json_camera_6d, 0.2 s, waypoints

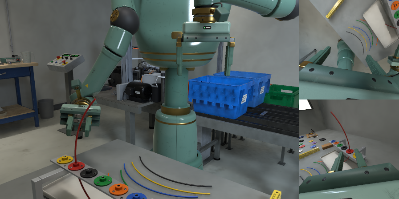R -186 82 683, 17 38 -91, -98 -7 -21, 34. L 138 -74 673, 0 97 24, -100 -1 4, 110. Camera 404, 0 -97 -24
{"right": {"position": [-0.186, 0.082, 0.683], "rotation": [0.142, -0.924, -0.355, -0.976, -0.071, -0.207], "gripper": 0.034}, "left": {"position": [0.138, -0.074, 0.673], "rotation": [-0.040, 0.239, -0.970, -0.999, -0.009, 0.039], "gripper": 0.110}}

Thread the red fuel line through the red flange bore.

{"done": true}
